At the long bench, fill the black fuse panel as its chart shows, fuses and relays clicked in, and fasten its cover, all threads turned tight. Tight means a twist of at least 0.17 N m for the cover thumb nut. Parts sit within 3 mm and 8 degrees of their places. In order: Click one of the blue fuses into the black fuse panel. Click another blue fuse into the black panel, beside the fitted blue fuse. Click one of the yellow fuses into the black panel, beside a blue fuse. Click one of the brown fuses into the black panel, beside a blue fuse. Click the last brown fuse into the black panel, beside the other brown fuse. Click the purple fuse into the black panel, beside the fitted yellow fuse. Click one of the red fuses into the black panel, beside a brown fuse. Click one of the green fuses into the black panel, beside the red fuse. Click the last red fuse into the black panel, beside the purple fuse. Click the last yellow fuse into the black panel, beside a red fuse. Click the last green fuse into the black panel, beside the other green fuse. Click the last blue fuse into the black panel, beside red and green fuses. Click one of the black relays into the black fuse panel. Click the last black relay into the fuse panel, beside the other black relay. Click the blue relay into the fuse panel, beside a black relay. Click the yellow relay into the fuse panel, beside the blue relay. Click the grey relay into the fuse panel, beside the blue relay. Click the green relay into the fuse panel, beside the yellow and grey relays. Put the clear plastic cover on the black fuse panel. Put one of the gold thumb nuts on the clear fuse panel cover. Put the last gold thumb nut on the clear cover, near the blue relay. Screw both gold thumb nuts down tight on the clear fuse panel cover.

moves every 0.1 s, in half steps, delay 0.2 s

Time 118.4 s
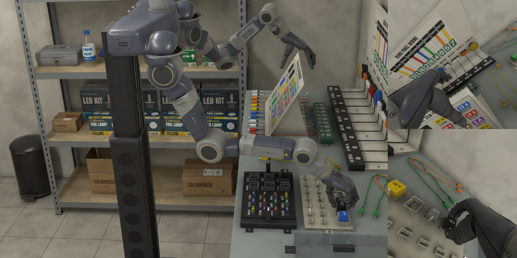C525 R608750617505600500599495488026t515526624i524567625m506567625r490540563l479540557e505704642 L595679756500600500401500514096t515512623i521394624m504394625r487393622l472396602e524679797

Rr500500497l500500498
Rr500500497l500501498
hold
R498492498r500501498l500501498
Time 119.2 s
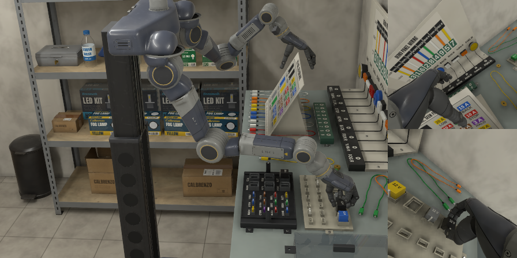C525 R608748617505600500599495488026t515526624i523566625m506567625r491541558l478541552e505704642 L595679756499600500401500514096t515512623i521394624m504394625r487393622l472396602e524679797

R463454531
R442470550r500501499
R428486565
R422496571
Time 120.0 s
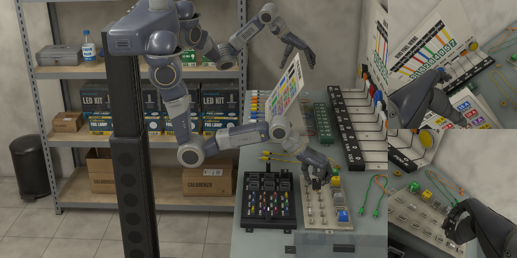C525 R589737635506600499599494488026t515526624i523566625m506567625r490542556l478542551e486710646 L595679756499600500401500514096t515512623i521394624m504394625r487393622l472396602e524679797

R432504560
R446512548
R465526531
R482530515
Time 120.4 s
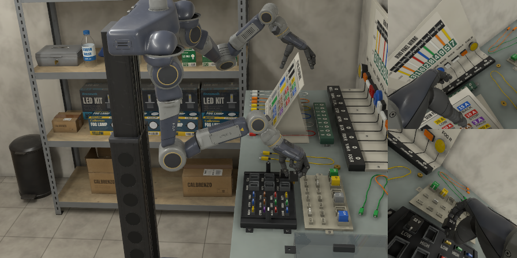C525 R575737648506600500599494488026t515526624i523566625m506567625r490542556l478542551e470712645 L595679756499600500401500514096t515512623i521394624m504394625r487393622l472396602e524679797

R492522504
R498510500
R498504498
hold
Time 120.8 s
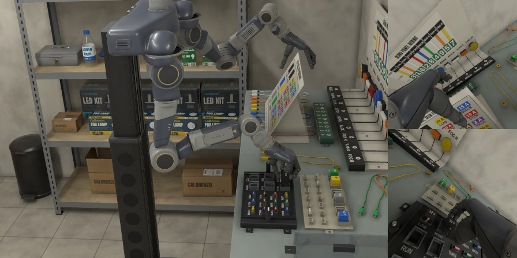C525 R568742654505600500599495488026t515526624i523566625m506567625r490542556l478542551e464712643 L595679756499600500401500514096t515512623i521394624m504394625r487393622l472396602e524679797

hold
hold
hold
hold
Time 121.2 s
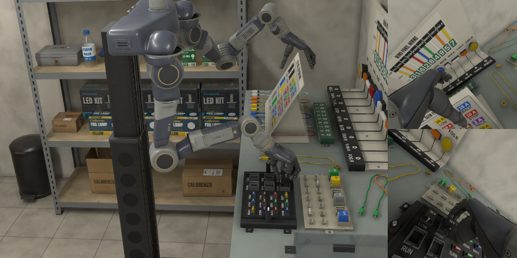C525 R568743654505600500599495488026t515526624i523566625m506567625r490542556l478542551e464712643 L595679757500600500401500514096t515512623i521394624m504394625r487393622l472396602e524679797

R498502498
hold
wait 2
R496504498t503531488i498484495m500486494r500501500
R496508498498502500500t503533487i498483494m500485494
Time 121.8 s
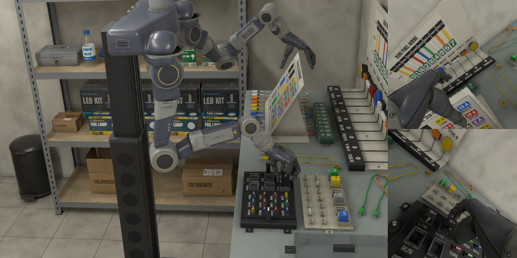C525 R568743654505600500599495488026t515526624i523566625m506567625r490542556l478542551e464712643 L595679756500600500401500514096t515512623i521394624m504394625r487393622l472396602e524679797

R496514498
R496516498500502500500i498482494
R494518496
R492524496500502500500
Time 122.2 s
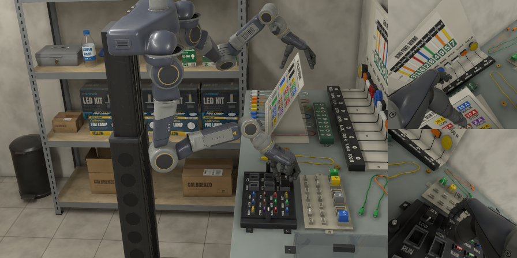C525 R568745654505600499599495487025t515527624i524566625m507567625r490543556l478542551e464712643 L595679756500600500401500514096t515512623i521394624m504394625r487393622l472396602e524679797

R492526496500502502500
R492526496500502504500
hold
R492518496
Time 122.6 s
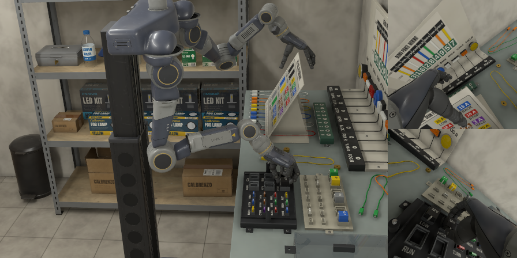C525 R568747654506600499599494486025t514527624i524566625m507567625r490543556l478542551e463711643 L595679757500600500401500514096t515512623i521394624m504394625r487393622l472396602e524679797

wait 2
R496510496500500502500t502517495i499491498m499492497
R498504498500500500500t500499500i500499500m500499500
R498498498t500499500i500501500m500501500
R498492498t500498500i500503500m500503500
R498482498t500497500i500504500m500504500
R500472494t500494500i500507500m500507500r500499502l500499501
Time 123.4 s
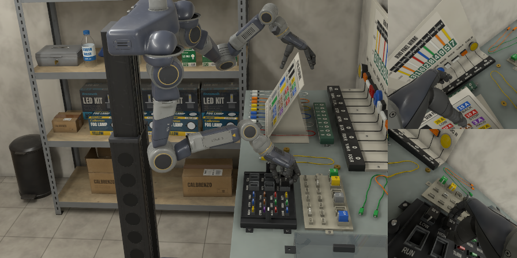C525 R568747654507600499599493485027t514525624i524567625m507568625r490543556l478542551e463712643 L595679756499600500401500514096t515512623i521394624m504394625r487393622l472396602e524679797

R511470482i500505500m500504500r500500504l501498505
R523472465i499503500r500499504l500499503
R538482447t501499500r500497504l501498505
R550494432m499500500r500498504l500499504
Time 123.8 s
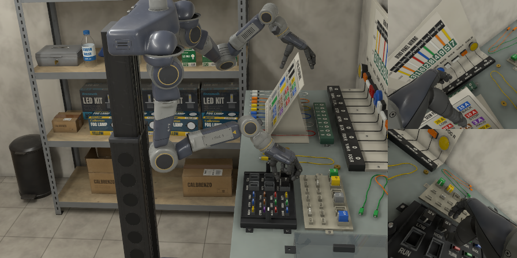C525 R569742652507600499599493485040t514520624i524574626m507574625r490542558l478541553e465712643 L595679756500600500401500514096t515512623i521394624m504394625r487393622l472396602e524679797

R555500424500498500500r500499504
R555500422t500501500r500501503
R553498422r500500502l501500501
R553498422r500500502
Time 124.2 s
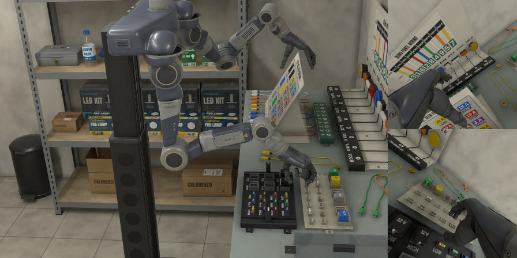C525 R580740639506600500599494486041t515519624i523574626m506574625r490540563l478539558e475712646 L595679756500600500401500514096t515512623i521394624m504394625r487393622l472396602e524679797

R555498422500500500500
R555498422
R555498422
R553500426
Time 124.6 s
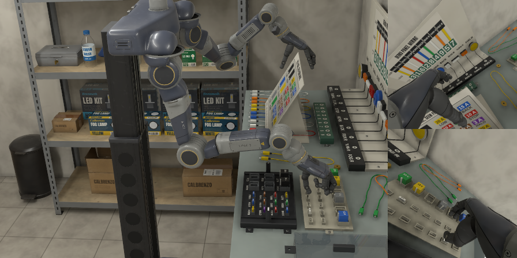C525 R592740622505600500599495486040t515519624i523574626m506574625r490541566l479539559e491709645 L595679756500600500401500514096t515512623i521394624m504394625r487393622l472396602e524679797

R544514436498498500500
R532528451
R515536473
R502538492
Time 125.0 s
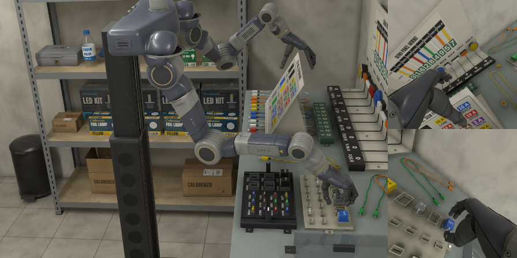C525 R604742606505600500599495487040t515519624i523574626m506574625r490541566l479539559e505703639 L595679756500600500401500514096t515512623i521394624m504394625r487393622l472396602e524679797

R498528500
R498514502
R498504500
R496502500
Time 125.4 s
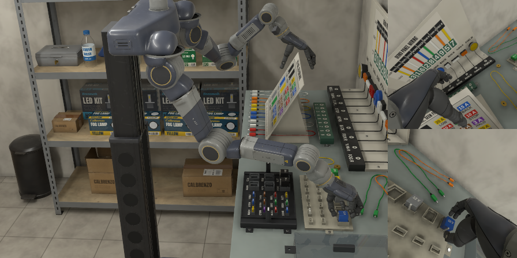C525 R606749603505600499599495487040t515519624i523574626m506574625r490541566l479539559e508702638 L595679756500600500401500514096t515512623i521394624m504394625r487393622l472396602e524679797

hold
R498498500
hold
hold
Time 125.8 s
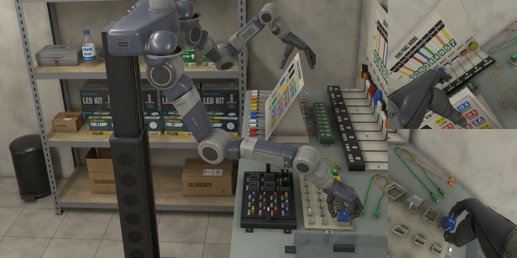C525 R606750603505600499599495487040t515519624i523574626m506574625r490541566l479539559e507702638 L595679756500600500401500514096t515512623i521394624m504394625r487393622l472396602e524679797

R498498500
R498496502
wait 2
R498500500
hold
Rt500505500i500495500m500496500
R498500498
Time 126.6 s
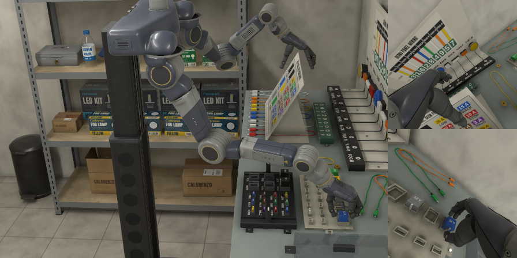C525 R606750604505600499599495487040t515519624i523574626m506574625r490541566l479539559e507702638 L595679756500600500401500514096t515512623i521394624m504394625r487393622l472396602e524679797

Ri500495500m500496500
Rt500504500i500494500m500496500
Ri500495500m500496500
Rt500499500i500499500m500496500
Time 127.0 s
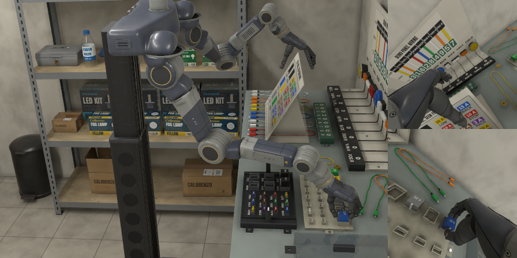C525 R606750603505600499599495487031t515524624i523569626m506571625r490541566l479539559e507702638 L595679756500600500401500514096t515512623i521394624m504394625r487393622l472396602e524679797

Rt500501500i500498499m501500500
Rt501511498i499494499m500497499r500500499l500500499
R498494500t502521494i499489497m500493497r500500497l500500498
R498486500t502527491i498486496m499489495l500500497
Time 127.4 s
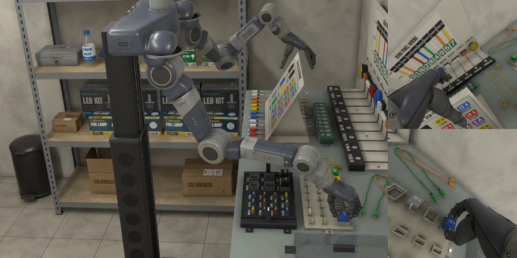C525 R606750603505600499599495487029t515523625i524567625m506568625r490541566l479539559e507702638 L595679756500600500401500514096t515512623i521394624m504394625r487393622l472396602e524679797

R498470500t502525492r500500497
R498452500t502525492i498485496m499488496r500500497l501501498
R492440506l501501498
R481434521r500500497l501501498e497504516
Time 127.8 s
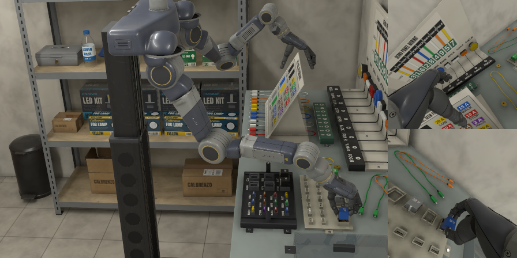C525 R606747603505600499599495487026t515526624i523567626m506567624r490540563l479539557e508702638 L595679756499600500401500514096t515512623i521394624m504394625r487393622l472396602e524679797

R463446543r500500497l500500498
R448472568
R437494582r500501497l500500498
R433500584
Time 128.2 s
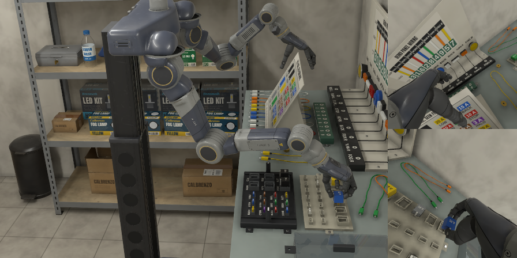C525 R601733610506600499599494487026t515526624i523566626m506567625r491540559l479540554e505704641 L595679756499600500401499514096t515512623i521394624m504394625r487393622l472396602e524679797

R433502584
R433502586r499501499l500501499
R435502584
R435500584
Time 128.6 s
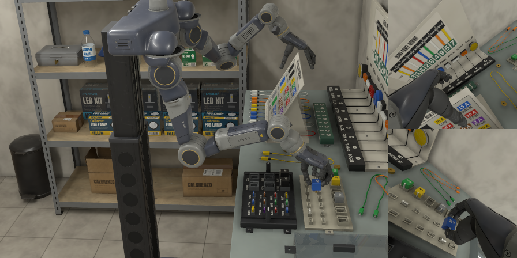C525 R587733629506600499599494487026t515526624i523566626m506567625r491541557l479540552e489710646 L595679756499600500401500514096t515512623i521394624m504394625r487393622l472396602e524679797

R433500584m500489496r500501499l500501499
R433500584
R435500584
R435500584
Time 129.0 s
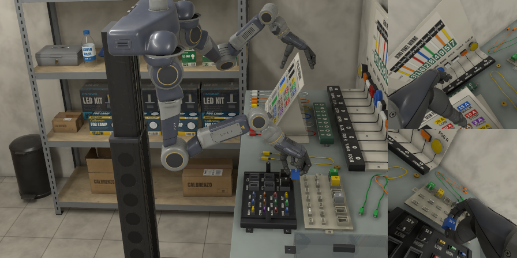C525 R573733647505600499599494487026t515526624i523566626m506567625r490542556l478542551e473712646 L595679756499600500401499514096t515512623i521394624m504394625r487393622l472396602e524679797

R439506578
R448518566
R464530545
R481540523
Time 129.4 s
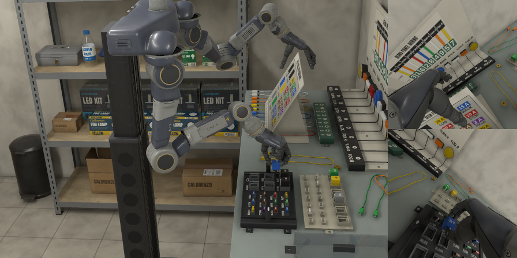C525 R560734665505600499599494487026t515526624i523566626m506567625r490543556l478542551e463712642 L595679756499600500401500514096t515512623i521394624m504394625r487393622l472396602e524679797

R492538506
R496526500
R498512498
hold
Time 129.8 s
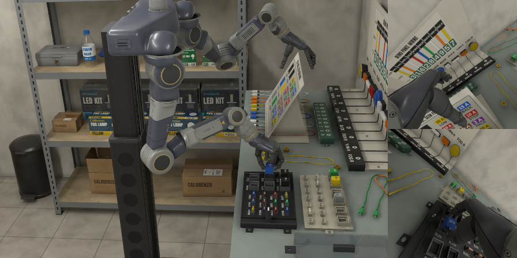C525 R556741670505600499599495487026t515526624i523566626m506567625r490543556l478542551e459711639 L595679756499600500401500514096t515512623i521394624m504394625r487393622l472396602e524679797

hold
hold
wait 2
R498500496
hold
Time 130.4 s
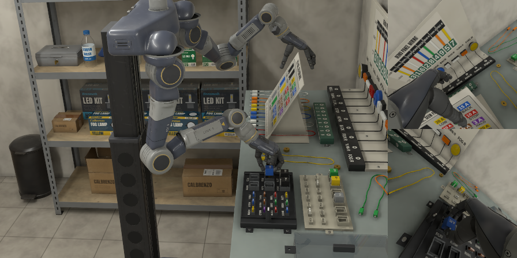C525 R556743670505600499599495487026t515526624i524566626m506567625r490543556l478542551e459711639 L595679756500600500401500514096t515512623i521394624m504394625r487393622l472396602e524679797

hold
hold
R498504498t504531488i498483494m499486494
R496508498t505533487i498482493m499485494
R496514498
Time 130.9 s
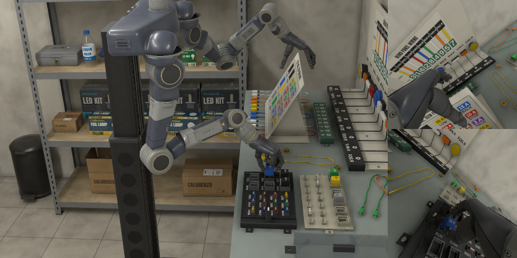C525 R556743670505600499599495487026t515526624i524566626m506567625r490543556l478542551e459711639 L595679757500600500401500514096t515512623i521394624m504394625r487393622l472396602e524679797

R494518498500502500500
R494520498
R494522498500502500500
R492524498
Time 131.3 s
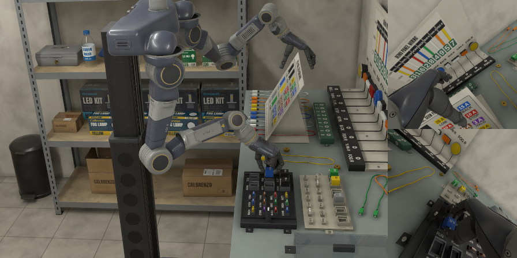C525 R556745670505600499599495487025t516527624i524566625m506567625r490543556l478542551e458711638 L595679756500600500401500514096t515512623i521394624m504394625r487393622l472396602e524679797

R492526496500502502500
hold
hold
R496510498500500502500t502525492i498486496m500489496
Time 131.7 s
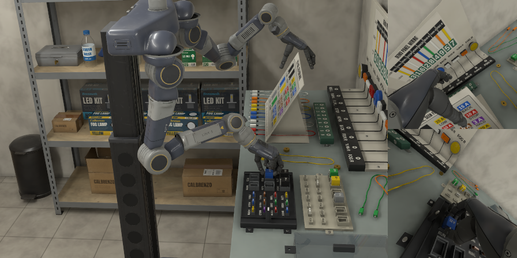C525 R556747670507600499599493486025t516527624i524566625m506567625r490543556l478542551e457711638 L595679757500600500401500514096t515512623i521394624m504394625r487393622l472396602e524679797

R498504498500500500500t501509498i499495499m500496499
R498498496t500499500i500501500m500501500
R498492498t500498500i500502500m500502500
R500482498t500497500i500503500m500503500
R504472498t500496500i500504500m500504500
R522468493t500494500i500506500m500506500r500500503l500498504
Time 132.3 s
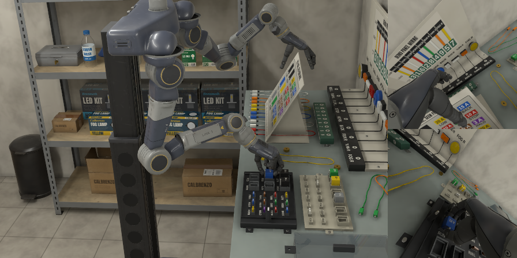C525 R556747670506600500599494485029t516524624i524568626m506568625r490543556l478542551e457711638 L595679756499600500401499514096t515512623i521394624m504394625r487393622l472396602e524679797

R544472488m500504500r500499504l500499503
R567484484t499498500r500498507l501498506
R587494479500498500500r500499504l500499503
R597498477500498500500r500500504l500500503
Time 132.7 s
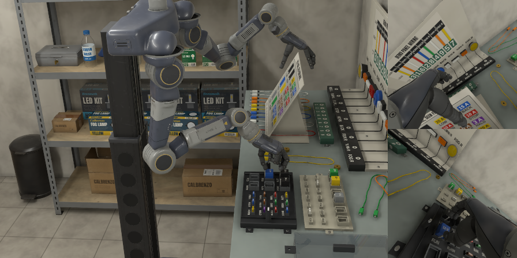C525 R561741668507600500599493485040t516519624i524574625m506574625r490542558l478541553e462712641 L594679756500600500401500514096t515512623i521394624m504394625r487393622l472396602e524679797

R597498477t500501500r500500502l500500502
R597498477500500500500r500500502
R597498477r500500502
R597498475r500500502l500500501
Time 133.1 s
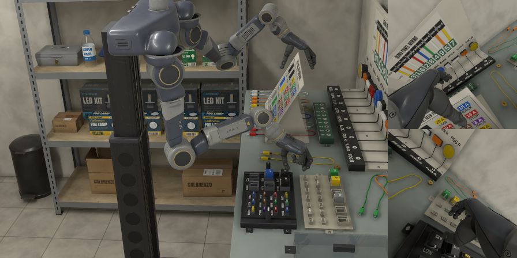C525 R582740664506600499599494486041t515519624i524574625m506574625r490541563l478540557e480712647 L595679756500600500401500514096t515512623i521394624m504394625r487393622l472396602e524679797

R595500475500498498500
R583512479r500499501
R563526484
R534536491500500500500l501499501
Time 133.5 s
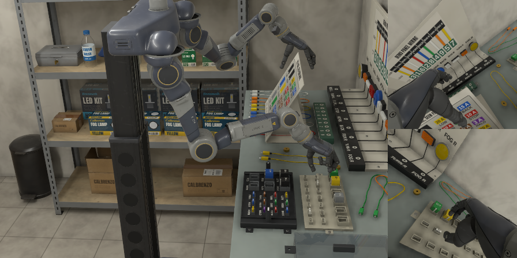C525 R601740660505600499599495487040t515519624i524574625m506574625r490541565l478540558e499706650 L595679756500600500401500514096t515512623i521394624m504394625r487393622l472396602e524679797

R510538498
R498530498
R496518498
hold
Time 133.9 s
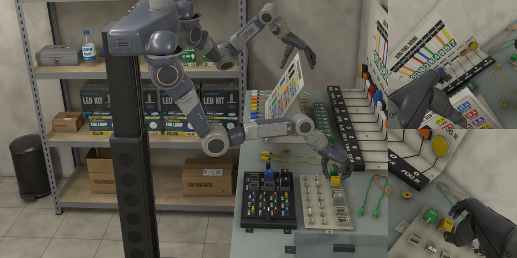C525 R613746657504600500599496488040t515519624i524574625m506574625r490540566l478539559e507703650 L595679756500600500401500514096t515512623i521394624m504394625r487393622l472396602e524679797

hold
hold
Rt500505500i500495500m500496500
R496500500
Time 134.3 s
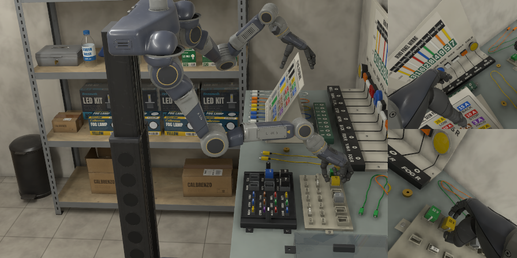C525 R613750657505600499599495487040t515519624i524574625m506574625r490540566l479539560e506703650 L595679756499600500401500514096t515512623i521394624m504394625r487393622l472396602e524679797

Rt500505500i500495500m500496500
Rt500504500i500494500m500496500
Rt500504500i500495500m500496500
Rt500501500i500497500m500496500
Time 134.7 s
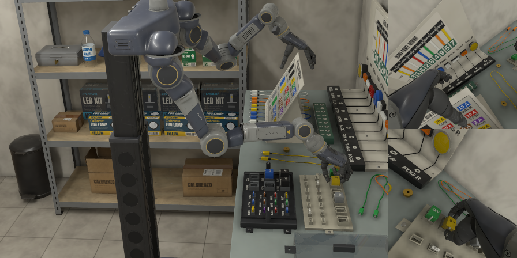C525 R613750657505600499599495487031t515524624i524569625m506570625r490540566l479539560e506703650 L595679756500600500401500514096t515512623i521394624m504394625r487393622l472396602e524679797

Rt500504499i499497499m500499500
Rt501514496i498493498m500495498r500500498l500501498
Rt502524493i498488496m500491496r500500497l501500497
Rt502526492i498487496m500489496
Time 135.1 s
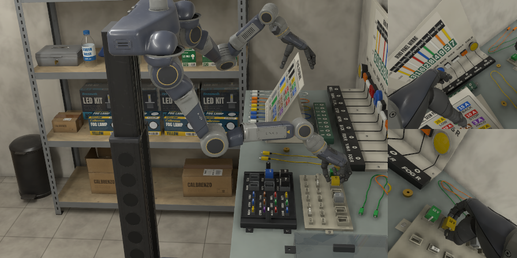C525 R613750657505600499599495487029t515524625i524567626m506568625r490540566l479539560e506703650 L595679756500600500401500514096t515512623i521394624m504394625r487393622l472396602e524679797

Ri499486496m499489496r500500497l501500497
Rm499489496r500500497
Rl500500498
Rt503525492r500500497l500500498
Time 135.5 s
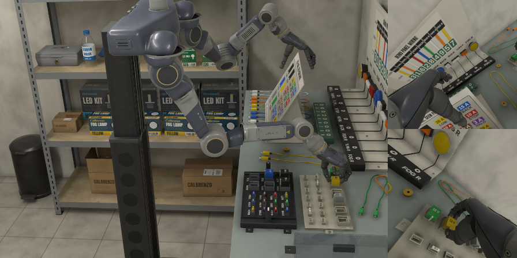C525 R613750657505600499599495487026t515526624i524567625m506567625r490540563l479539557e506703650 L595679756500600500401500514096t515512623i521394624m504394625r487393622l472396602e524679797

hold
Rr500500497l500501498
R498494498
R498484498
R498468498r499501498l500501498
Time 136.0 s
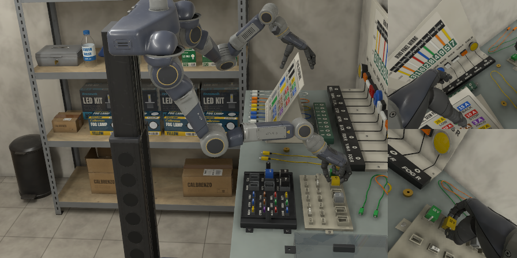C525 R613750657505600499599495487026t515526624i524566625m506567625r491540559l479540553e506703650 L595679756500600500401500514096t515512623i521394624m504394625r487393622l472396602e524679797

R498454500
R488442500
R472434499r500502499l500501499
R446446498
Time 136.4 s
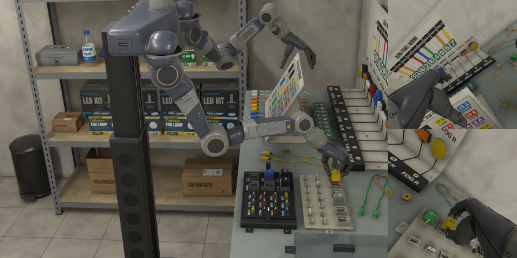C525 R613742657505600499599495487026t515526624i524566625m506567625r490541557l478541551e507703651 L595679756499600500401500514096t515512623i521394624m504394625r487393622l472396602e524679797

R416472497
R398494496
R392500496
R392500496
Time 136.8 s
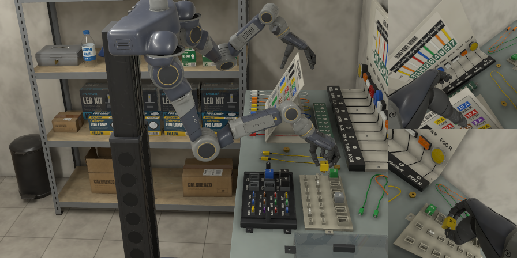C525 R599733657506600499599494487026t515526624i524566625m506567625r490542556l478542551e499707650 L595679757499600500401499514096t515512623i521394624m504394625r487393622l472396602e524679797

R394502496
R394502496
R392502496
R400508495
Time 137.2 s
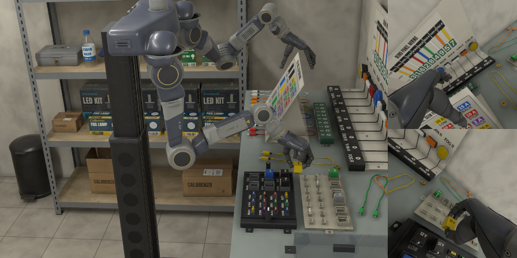C525 R577733656506600499599494487026t515526624i524566625m506567625r490542556l478542551e478712646 L595679756499600500401499514096t515512623i521394624m504394625r487393622l472396602e524679797

R414518495
R438530496
R470542499
R490540500
